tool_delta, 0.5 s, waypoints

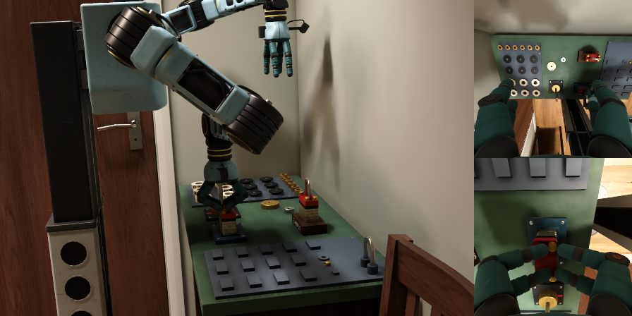R -58 436 1397, 0 100 0, -99 0 -14, 10, tips 19 -13 110, 19 13 109, -19 10 108, -19 -10 108. L 107 112 1636, 0 100 0, 14 0 -99, 112, tips 19 66 131, 19 -66 131, -19 -66 131, -19 66 131. Base. Camera 1305, -1 21 98, 100 5 0

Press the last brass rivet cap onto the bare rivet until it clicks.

R620401507501500566504t500498500i500502500m500504500r500496501 L500500500500500500500 B500500500
